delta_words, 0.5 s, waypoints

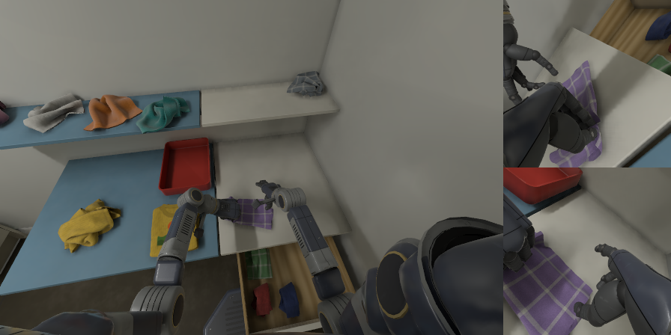R 54 723 375, -10 99 -4, -27 1 96, 96, tips 14 21 124, 25 135 106, 4 142 112, -12 71 122, -28 105 102. L -80 772 325, 6 98 17, -100 6 0, 0, tips 13 -33 124, 17 -47 124, 4 -46 125, -12 -47 122, -27 -49 109. Base. Head -10 52. Camera 1549, 0 79 61, 100 0 0

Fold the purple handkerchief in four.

R right 11 down 15 near 29 cw 15 close 1t500500500i500500500r500500500l500500500 L down 1t504481494i502511495m501506497r500500500l500500500 B500500500
